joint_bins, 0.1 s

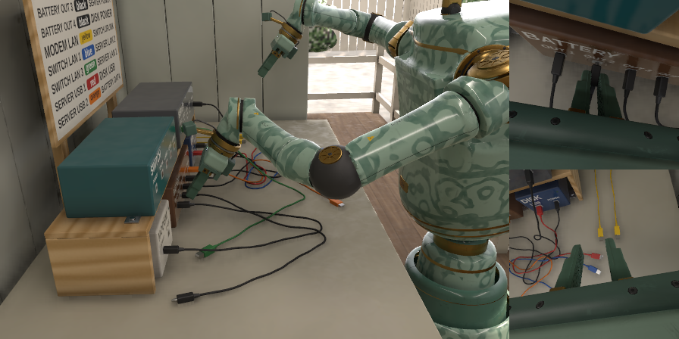R joints 143 89 -116 128 103 -87 66, 478 -394 1047, 60 1 -80, 1 -100 -1, 31. L joints 74 13 -68 81 63 -99 91, 650 51 868, 56 1 -83, 1 -100 0, 11. Torso joints 258. Base. Camera 508 1022 1324, 0 -92 -39, -100 1 -2

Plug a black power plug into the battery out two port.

128 128 128 128 128 128 128 71 128 128 128 127 128 129 127 0 128 128 128 128
